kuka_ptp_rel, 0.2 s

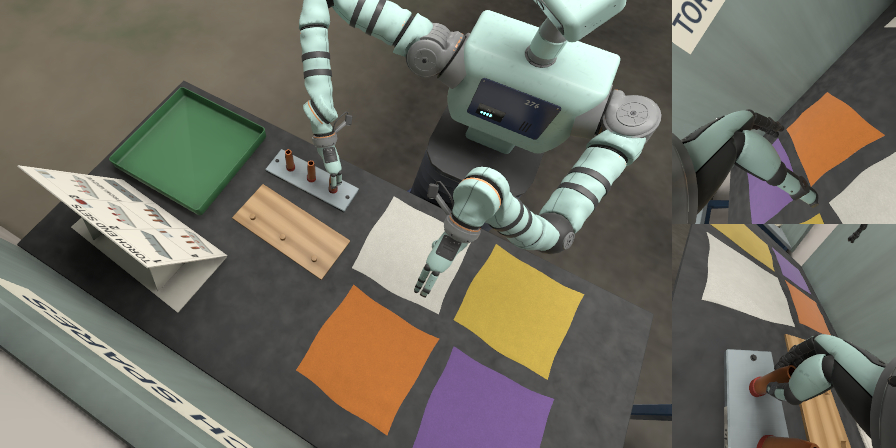R joints 17 109 -43 128 107 -21 -14, 348 -348 74, 0 1 -100, 74 67 0, 17, tips 13 25 104, 18 54 105, 4 55 105. L joints 76 6 -24 85 76 -147 104, 552 -19 267, 0 0 -100, -100 0 0, 81, tips 13 10 103, 18 -89 104, 3 -89 105. Torso joints 277. Base. Camera 874 -79 1028, -38 -19 -91, -47 88 2

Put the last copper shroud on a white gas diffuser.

R: GRIP(14.5)
R: SET_thumb({thumb_x -1.9, thumb_y -12.1, thumb_z 3.0})
R: SET_index({index_x 0.9, index_y 8.0, index_z 2.0})
R: SET_middle({middle_x -0.5, middle_y 5.1, middle_z 1.4})
